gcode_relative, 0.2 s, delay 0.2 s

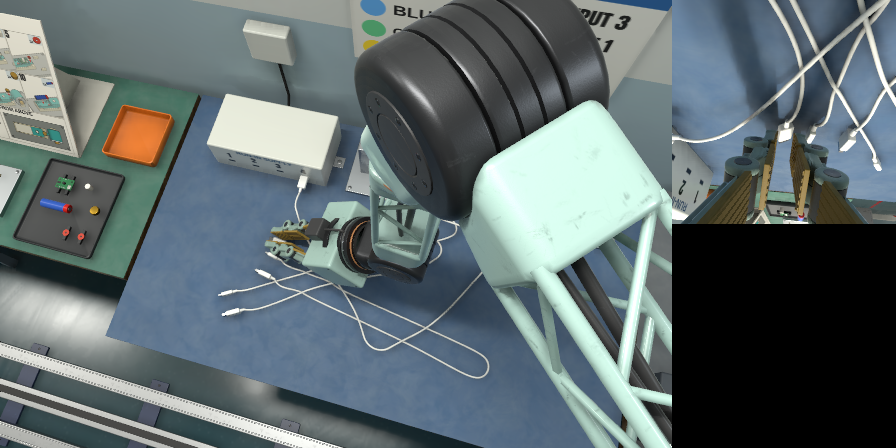R 742 -546 37, 71 -13 -69, 18 98 0, 16. Base. Camera 480 -255 1060, 15 -31 -94, -97 -21 -9

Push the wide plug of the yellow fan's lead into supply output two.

G91 G1 X-3.3 Y-0.8 Z-2.6 A0.0 B0.0 C0.0 S27.8
